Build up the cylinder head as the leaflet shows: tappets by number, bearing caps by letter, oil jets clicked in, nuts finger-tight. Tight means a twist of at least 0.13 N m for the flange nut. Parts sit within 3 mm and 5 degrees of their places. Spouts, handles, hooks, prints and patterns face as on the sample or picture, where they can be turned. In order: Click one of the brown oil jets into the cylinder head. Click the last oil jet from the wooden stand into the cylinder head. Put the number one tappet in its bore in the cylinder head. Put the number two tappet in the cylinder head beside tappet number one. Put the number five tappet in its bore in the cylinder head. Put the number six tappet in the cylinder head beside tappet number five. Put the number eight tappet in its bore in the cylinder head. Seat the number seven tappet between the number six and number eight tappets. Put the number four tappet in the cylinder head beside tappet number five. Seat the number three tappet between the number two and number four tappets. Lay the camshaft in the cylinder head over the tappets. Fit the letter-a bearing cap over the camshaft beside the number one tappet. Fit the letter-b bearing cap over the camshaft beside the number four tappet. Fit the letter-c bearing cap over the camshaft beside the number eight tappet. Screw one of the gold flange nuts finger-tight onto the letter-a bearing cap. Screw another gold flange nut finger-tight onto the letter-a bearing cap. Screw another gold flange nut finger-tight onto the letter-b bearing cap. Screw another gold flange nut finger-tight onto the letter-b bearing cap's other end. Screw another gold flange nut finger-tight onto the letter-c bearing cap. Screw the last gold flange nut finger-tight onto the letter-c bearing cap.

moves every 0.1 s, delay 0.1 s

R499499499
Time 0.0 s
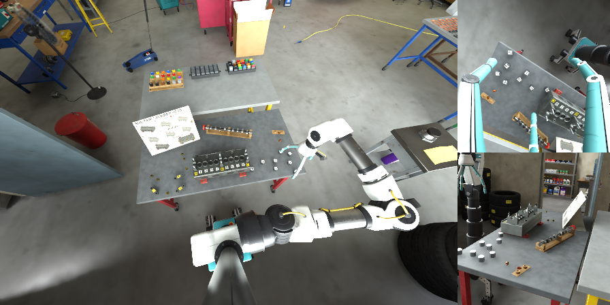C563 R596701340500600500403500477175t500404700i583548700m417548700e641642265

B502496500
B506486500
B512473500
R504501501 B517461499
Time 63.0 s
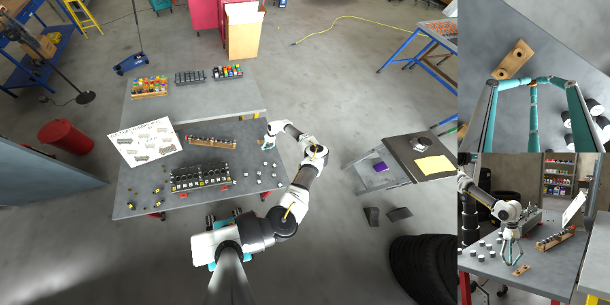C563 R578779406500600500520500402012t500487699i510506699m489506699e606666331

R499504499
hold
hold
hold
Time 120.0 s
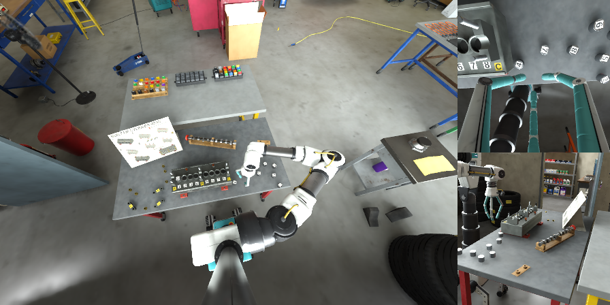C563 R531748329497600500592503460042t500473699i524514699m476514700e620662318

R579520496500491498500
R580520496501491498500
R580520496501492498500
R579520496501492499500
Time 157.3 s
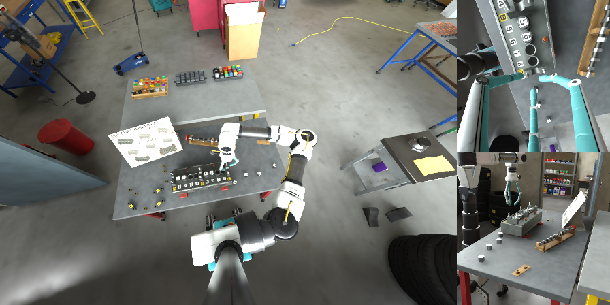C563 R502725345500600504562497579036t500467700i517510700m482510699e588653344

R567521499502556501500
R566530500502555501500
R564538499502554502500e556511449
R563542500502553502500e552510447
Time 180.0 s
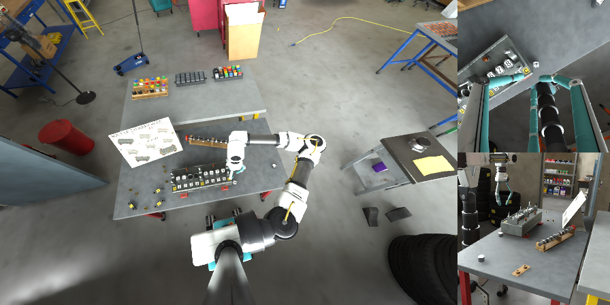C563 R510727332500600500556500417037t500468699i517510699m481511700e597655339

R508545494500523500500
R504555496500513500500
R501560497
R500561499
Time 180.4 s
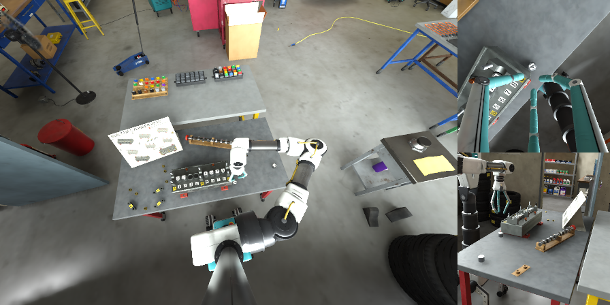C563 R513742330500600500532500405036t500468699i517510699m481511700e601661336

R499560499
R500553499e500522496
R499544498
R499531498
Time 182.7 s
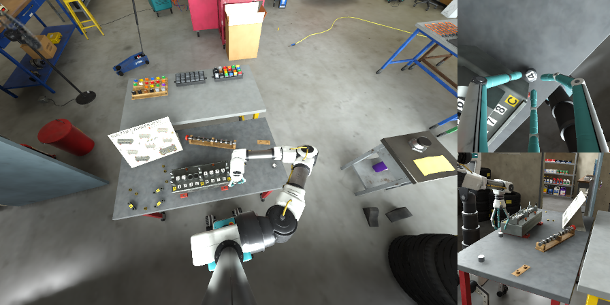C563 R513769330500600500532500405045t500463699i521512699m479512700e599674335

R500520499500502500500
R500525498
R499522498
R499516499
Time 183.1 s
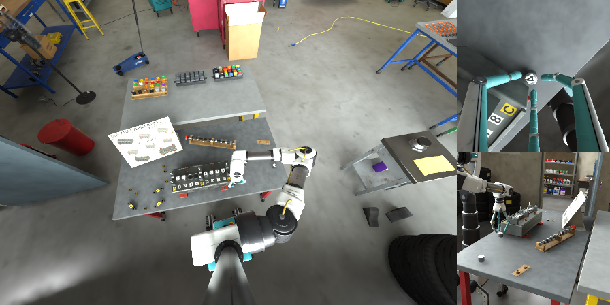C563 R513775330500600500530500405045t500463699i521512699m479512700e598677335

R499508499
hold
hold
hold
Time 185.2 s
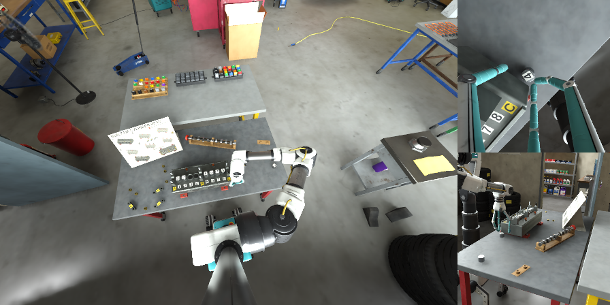C563 R513771330500600500530500405046t500429699i507504700m493504699e598677334

R505448497
R510461495
R518484493
R524507491
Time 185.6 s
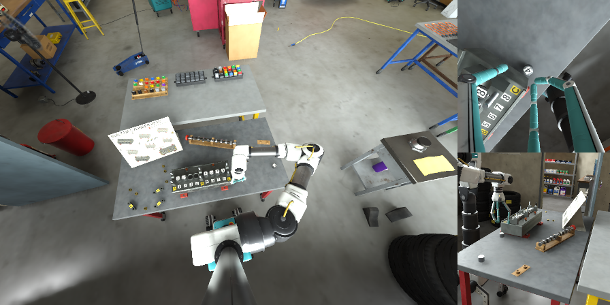C563 R516756330500600500530500405046t500429699i507504700m493504699e602669334

R529530490
R531544489
R528547490
R522542492
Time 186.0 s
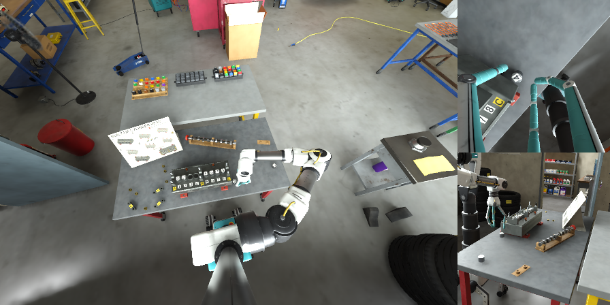C563 R525765327500600500530500405046t500429699i507504700m493504699e610670328

R514530494
R507520496
R503510498e502500497
hold
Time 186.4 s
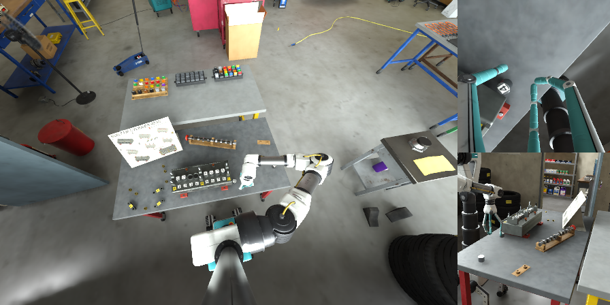C563 R530775325500600500530500405046t500429699i507504700m493504699e613674323

hold
R499500499
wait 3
R499501498
R499503498
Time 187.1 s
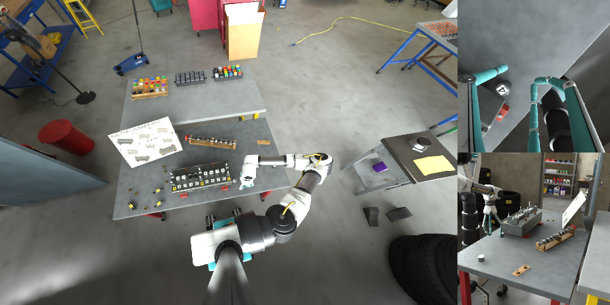C563 R530776325500600500530500405046t500429699i507504700m493504699e613674323

R499504499
R499504499500501499500
R499503499
hold
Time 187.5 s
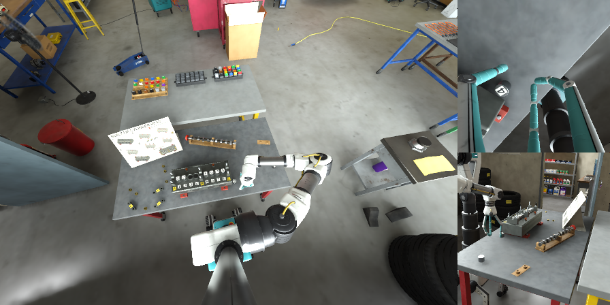C563 R530778325500600500530500404046t500429699i507504700m493504699e613674324

R499500499500500500500
hold
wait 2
Rt500515501i505503499m494503499
hold
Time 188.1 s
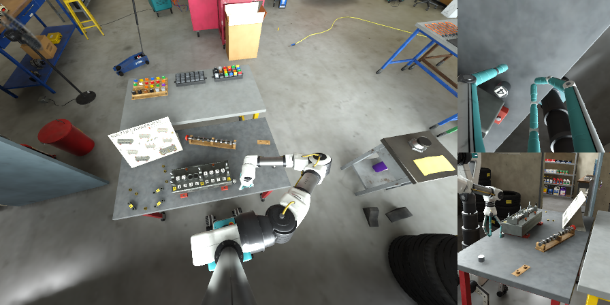C563 R530778325500600500529500404046t500429699i507504700m493504699e612675324

Rt500515501i506503500m494503500
Rt500514500i508504501m492505501
Rt500514500i508505501m492505501
Rt500514499i507504500
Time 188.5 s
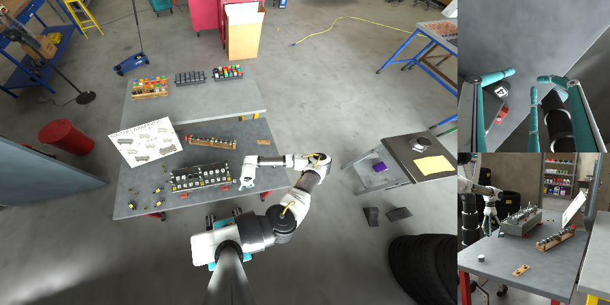C563 R530778325500600500529500404044t500448701i514508699m485508699e612675324

hold
hold
hold
R499495499t500503500i505503500m495503500
R499490499500498500500t500505500
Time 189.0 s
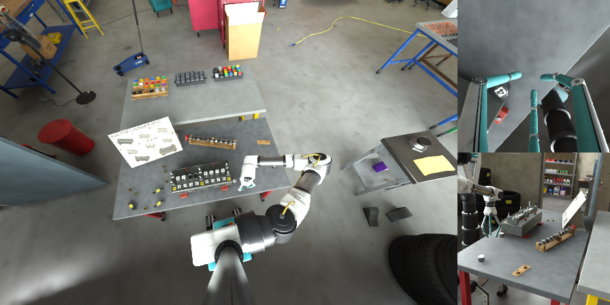C563 R530778325500600500529500404045t500462700i521512699m479512700e612675324

R499483499500493500500t500505500
R499478499500485500500t500506500
R498475500500476500500t500503499i496498499m504498499
R498476500500469500500t500507498i490494497m510494497
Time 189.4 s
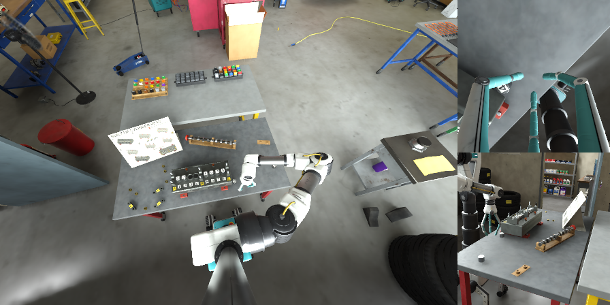C563 R530774325500600500536500407048t500468700i526515699m474515700e613673324

R497482501500468500500t500501500i501500500m499500500
R498489500500471500500
R498496500500479500500e500493501
R498501499500487500500
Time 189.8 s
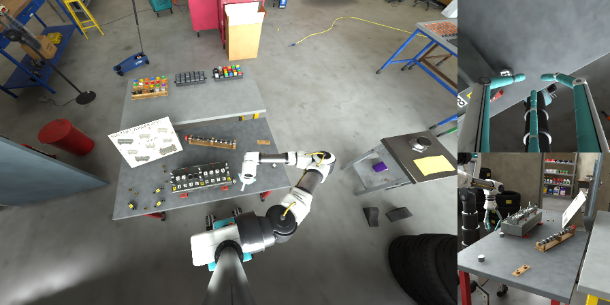C563 R529768326500600500565500424043t500471699i524513699m476513699e614670324

hold
hold
hold
hold
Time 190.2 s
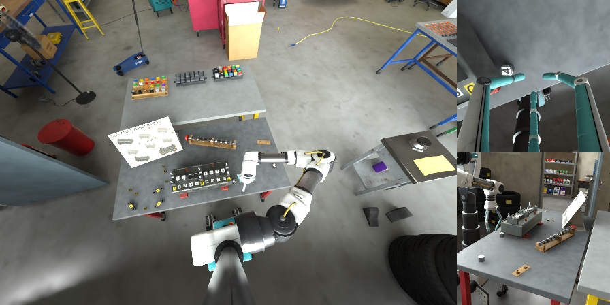C563 R529768326500600500573500432046t500470700i526515699m474515699e613669325

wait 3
R498495500500501500500
R495490502500503500500
R487480507500509502500
R479474512500515504500
R472474517500520505500
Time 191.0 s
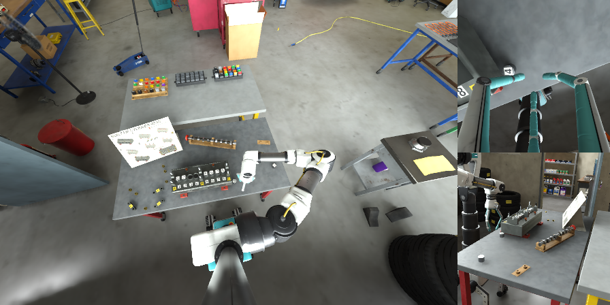C563 R527766327499600500571500429046t500470700i526515699m474515699e612668326

R470480518500521506500
R473494515500518505500
R479508511500514504500
R487520505
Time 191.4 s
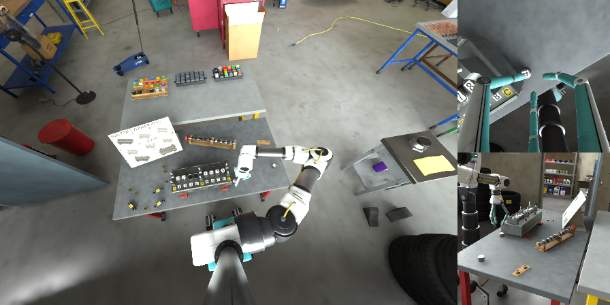C563 R518759333493600500553504415046t500470700i526515699m474515699e609667329

R492524502
R496521500500501500500
R498515499
R498508499
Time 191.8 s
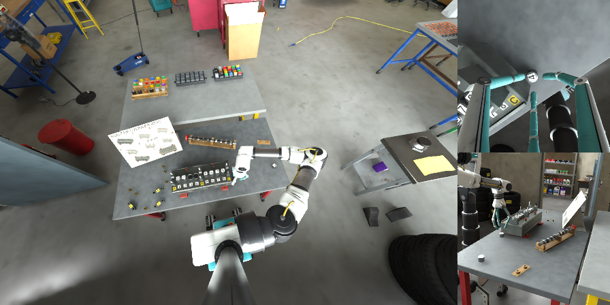C563 R515766334492600500547504412046t500470700i526515699m474515699e606671330

hold
hold
hold
hold
hold
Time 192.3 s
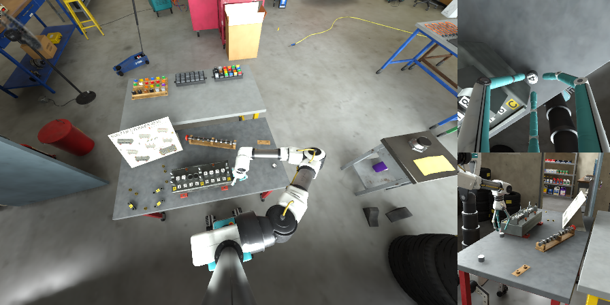C563 R515769334492600500547504412046t500470700i526515699m474515699e605673330

hold
R499505498
R498511498
R497520498500499500500e498505501
R497524499e497507501
R497522499
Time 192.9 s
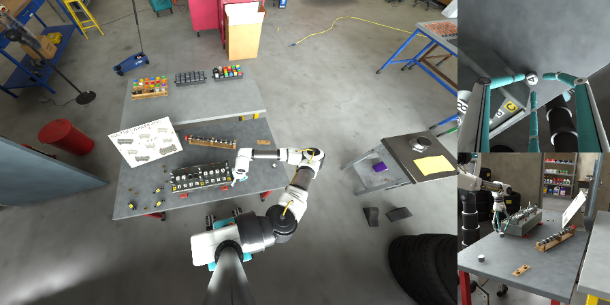C563 R514772334492600500547504412046t500470700i526515699m474515699e605674331

R498516498
hold
R499503499
hold
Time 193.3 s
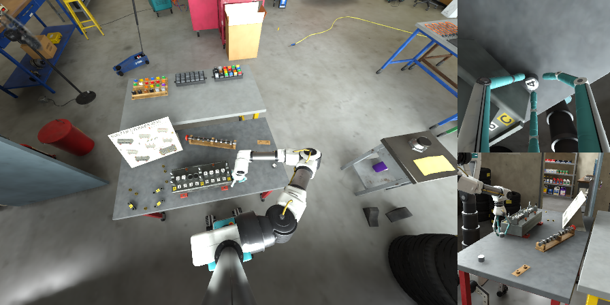C563 R514778334492600500548504412046t500470700i526515699m474515699e603676331

hold
hold
Rt500505500i496498500m504498500
hold
Rt500505500m504498500
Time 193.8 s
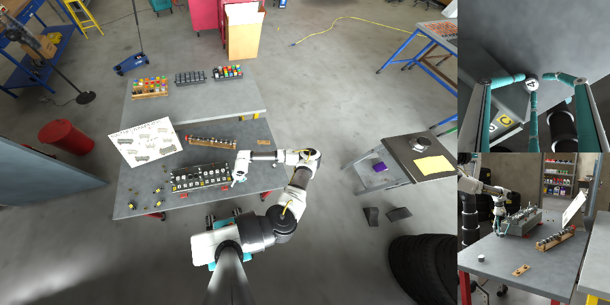C563 R514778334492600500548504412042t500473700i524514699m476514699e603676331

Rt500505500i496498500m504498500
Rt500505500m504498500
Rt500501500i497498500m504498500
Rt500499500i497498501m499500500
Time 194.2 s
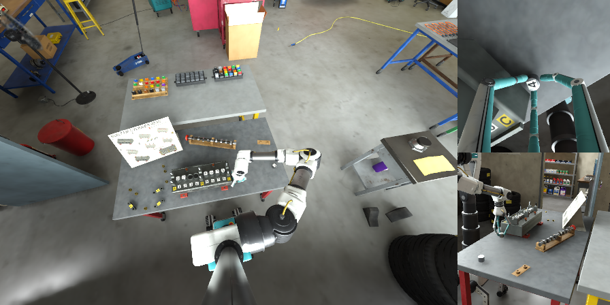C563 R514778334492600500548504412033t500478700i520511699m480513700e603676331

Ri497498501
Ri496498501
Ri495497500
Ri494497500
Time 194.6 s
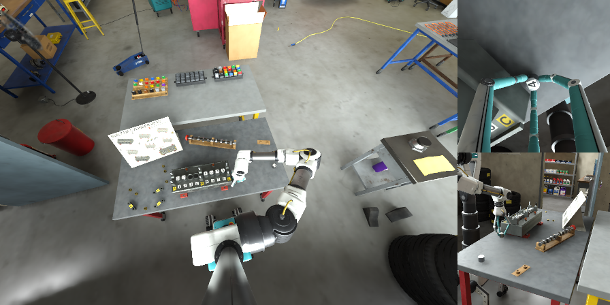C563 R514778334492600500548504412032t500476700i516509700m479513700e603676331

Rt500502500i497499499m502499500
Rt500508498i491495496m509494497
Rt500514496i486492494m517490495
Rt500516495i482489492m520488493
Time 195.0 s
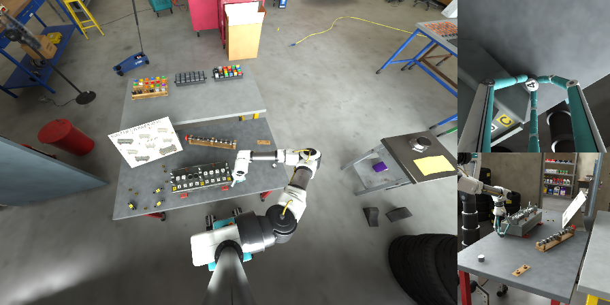C563 R514778334492600500548504412028t500478700i512507699m479512700e603676331

Ri483490493
R499497499t500514496
R500494499
R500487499
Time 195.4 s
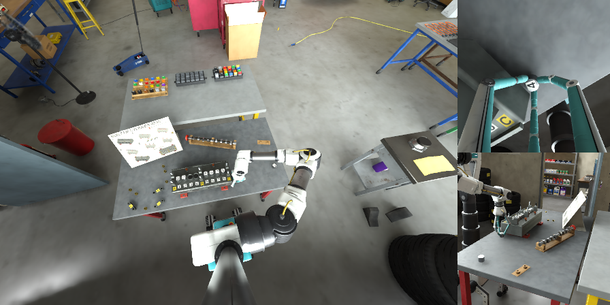C563 R514778334492600500548504412026t500479699i512507699m480512699e603676331

R501479499
R501468499
R501457499t500515495i482489492m520487492
R503451499t500517494i480488491m522485491
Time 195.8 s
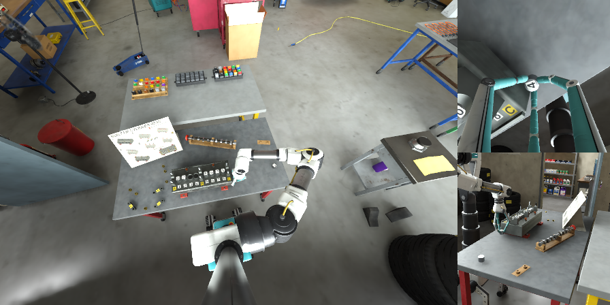C563 R514771334492600500548504412026t500479699i512507699m480512699e604674331

R506452500t500519494i477486490m525484490
R511465501t500520493i476486489m526483489
R518484503
R525508505
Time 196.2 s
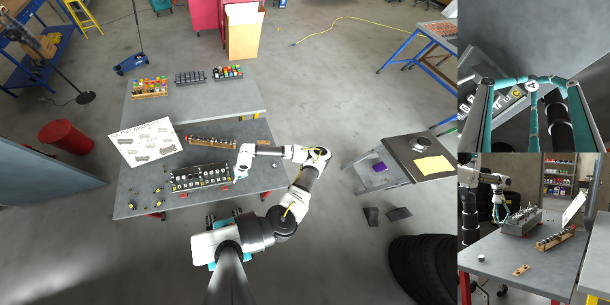C563 R517757335492600501548505412026t500479699i511507699m480512699e609668329

R530531506e524503477
R531544506e520506479
R527545506
R520538504
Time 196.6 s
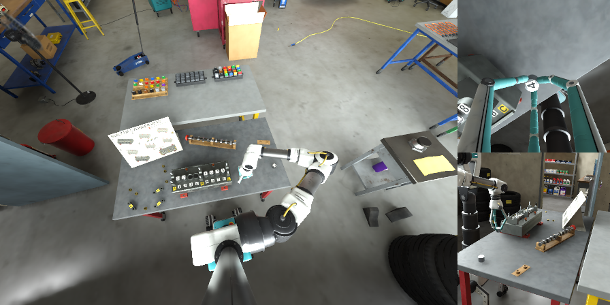C563 R526767337492600500548504412025t500480698i511507699m480513699e615668323

R512527502
R506516501
hold
hold
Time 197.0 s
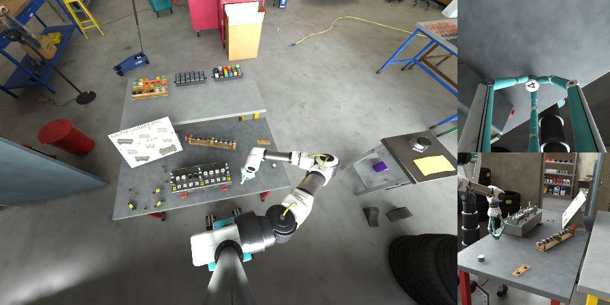C563 R530776338492600500548504412025t500480698i511507699m480513699e617670320

hold
R499499498
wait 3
R499500499
R499502499
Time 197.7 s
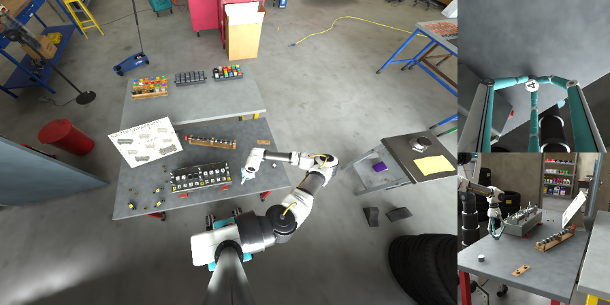C563 R530776338492600500548504412025t500480698i511507699m480513699e617671320

R499504499
R499504499t500519494m526482488
R499503499
hold
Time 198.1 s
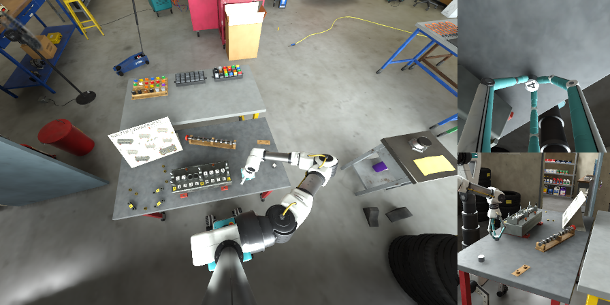C563 R530778338492600500548504412025t500479698i511507699m480512699e616671321

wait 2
Rt500514496i482490493m520486493
Rt500505499i494496498m507495498
Rt500499500i501500500m499500500
R499498499t500499500i501501500m499501500
R499495499t500499500i501501500m499501500
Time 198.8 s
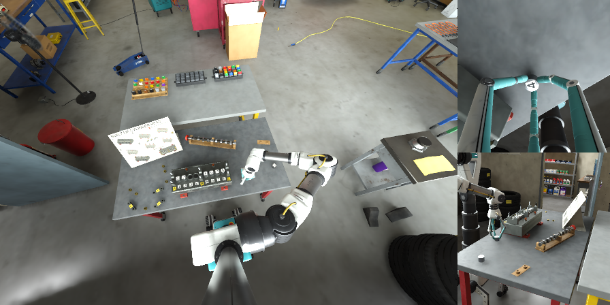C563 R530778338492600500548504412029t500477699i513508699m479513700e616672321

R499491499500499500500t500498500i502501500m499501500
R499484498500495499500t500494500i506503500m495502500
R498479498501490498500t500493500i512506500m494503500
R496476497501484496500t500496500m496501500
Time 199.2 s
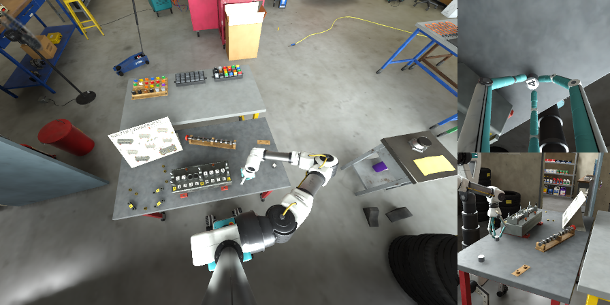C563 R530775338492600500550504414038t500473699i517510699m476515700e616671321

R495476497501480495500m500499500
R494481497501478495500
R494488497501480495500
R495495497500486496500
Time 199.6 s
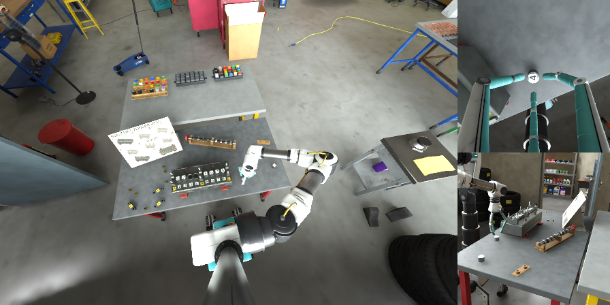C563 R529769338497600500568502427047t500470699i526515700m474515700e615668323

R497500497500492498500
Rt500500501
hold
R499500499
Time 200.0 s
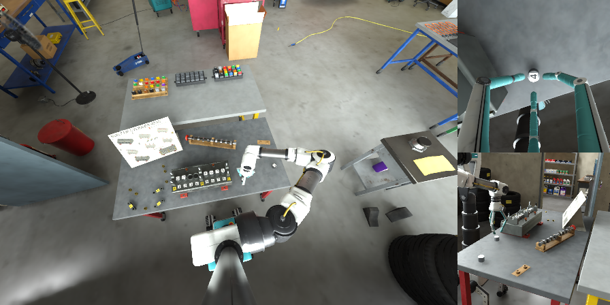C563 R529768337499600500575500434047t500470700i526515700m474515700e613669325

hold
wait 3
R499504498500499499500
R499511498500498499500e498501502
R499520497
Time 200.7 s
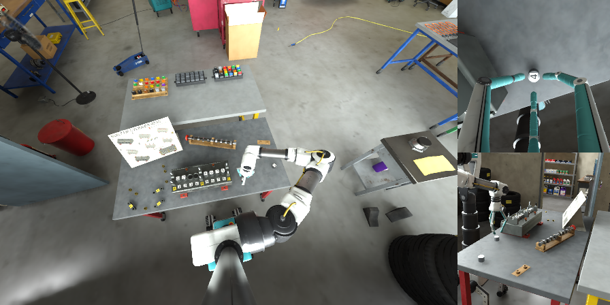C563 R529769337499600500575500434047t500470700i526515700m474515700e612669325

R499525498500498500500
R499522498500498500500
R500516498
R500508499
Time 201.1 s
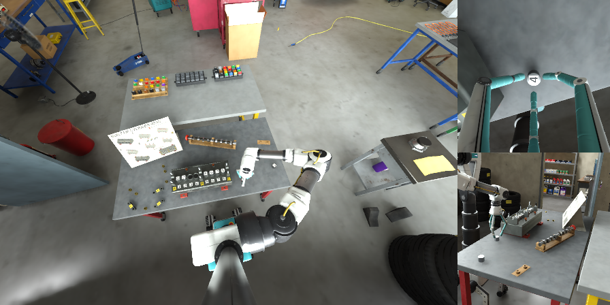C563 R529776337500600500577500436047t500470700i526515700m474515700e610671327

hold
hold
R499499499
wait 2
Rt500506500i496498500m505497500
hold
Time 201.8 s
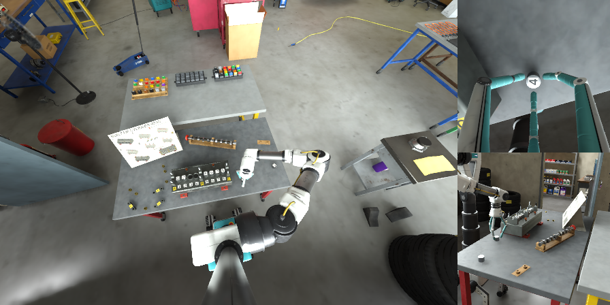C563 R529778337500600500577500436047t500470700i526515700m474515700e610672327

Rt500506500i496498500
Rt500506500i496498500m505497500
R499499499500501500500t500506500i496498500
Rt500502499i496497500m505497500
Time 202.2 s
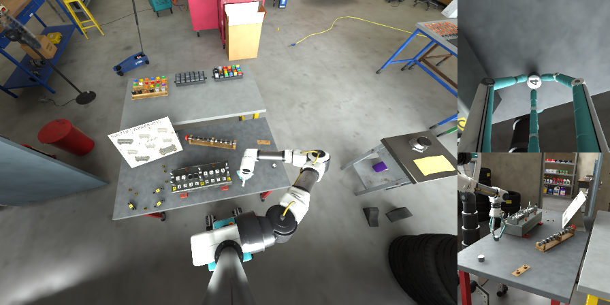C563 R529778337500600500577500436034t500478700i521513700m480512700e610672327

Rt500500499i500499500m505497500
Rm505497500
Rt500509498i492495497m507496497
Rt500515496i483491494m512493495
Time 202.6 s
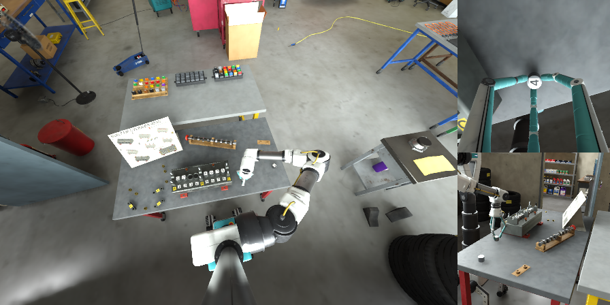C563 R529778337500600500577500436030t500478700i522512700m484509700e610672327

Rt500516496i481490494m514492494
Rt500514496i482489494
Rt500513496i483488494m515491494
hold
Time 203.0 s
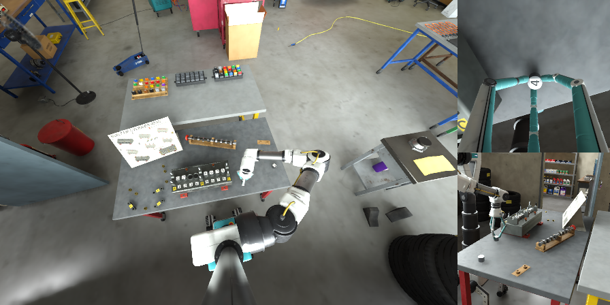C563 R529779337500600500577500436027t500481699i519513699m485509699e610672327

R499498499
R499496499
R499490499
R498481498
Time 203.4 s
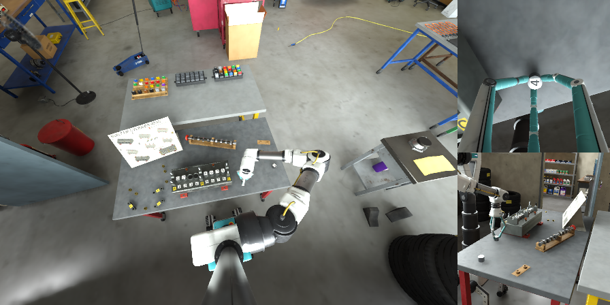C563 R529778337500600500577500436027t500481699i520513699m485509699e610672327

R494467498500501500500
R489454499500504500500
R482440499500507500500t500514495i481487493m517491493
R475432499500510499500t500516495i479485492m520489492e491475513
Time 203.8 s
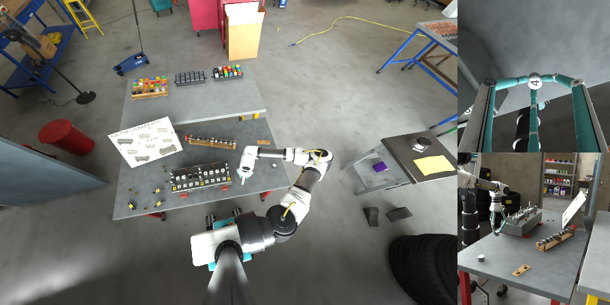C563 R527767337500600500575500434027t500481699i520513699m485509699e611669327

R470426499500511499500t500518494i476484491m522488491
R466425499500513499500m521488491
R461428499500515500500
R456434499500517500500i477485491
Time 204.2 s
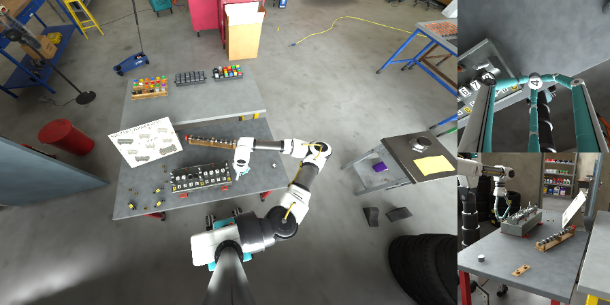C563 R517744337500600500566500425026t500482699i520512699m485509699e606661332

R447446499500521500500e453477530
R439458499500524500500
R430473499500528500500
R423484499500531500500
